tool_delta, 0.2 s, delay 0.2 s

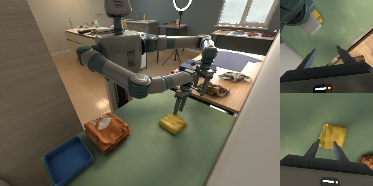R 240 617 652, -16 98 -13, -73 -20 -65, 59. L 388 513 743, -5 100 -6, -14 5 99, 90. Base. Camera 699, -2 57 82, 100 4 0

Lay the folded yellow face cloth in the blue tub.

R506500506500500500500 L498526488498497470500 B500500500
